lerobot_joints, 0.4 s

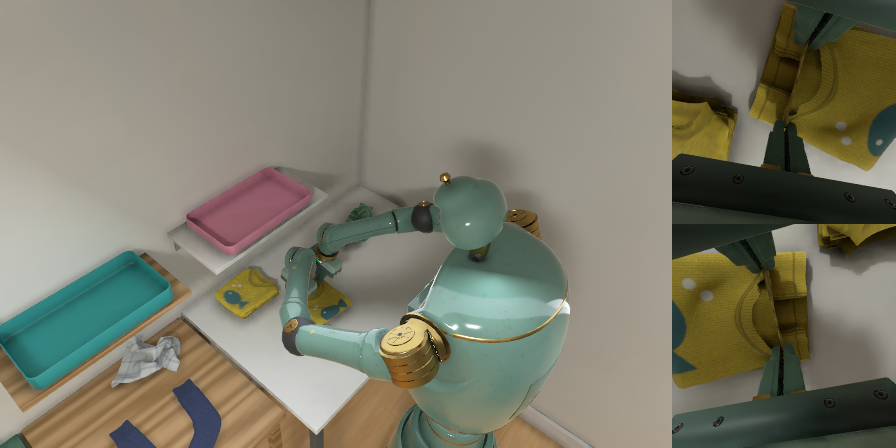R joints 71 11 -81 65 84 -86 -10, 575 -45 828, 18 8 -98, 98 -1 18, 3. L joints 67 12 -73 66 80 -90 -13, 576 57 827, 18 -8 -98, -98 1 -19, 2. Torso joints 336. Base. Camera -206 790 2106, 48 -56 -67, -75 -66 1
{"right_j1.pos": 70.9, "right_j2.pos": 11.0, "right_j3.pos": -81.1, "right_j4.pos": 64.6, "right_j5.pos": 84.4, "right_j6.pos": -86.1, "right_j7.pos": -10.5, "right_grip.pos": 3, "left_j1.pos": 66.6, "left_j2.pos": 11.9, "left_j3.pos": -73.4, "left_j4.pos": 65.7, "left_j5.pos": 80.4, "left_j6.pos": -90.2, "left_j7.pos": -12.7, "left_grip.pos": 2, "t1.pos": 336.2, "forward.pos": 0.0, "left.pos": 0.0, "turn_left.pos": 0.0}

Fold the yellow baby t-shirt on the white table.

{"right_j1.pos": 70.0, "right_j2.pos": 9.0, "right_j3.pos": -81.0, "right_j4.pos": 59.8, "right_j5.pos": 82.2, "right_j6.pos": -83.0, "right_j7.pos": -13.9, "right_grip.pos": 5, "left_j1.pos": 66.2, "left_j2.pos": 9.9, "left_j3.pos": -73.3, "left_j4.pos": 60.6, "left_j5.pos": 78.6, "left_j6.pos": -86.9, "left_j7.pos": -16.4, "left_grip.pos": 0, "t1.pos": 336.2, "forward.pos": -0.2, "left.pos": 0.1, "turn_left.pos": 0.0}
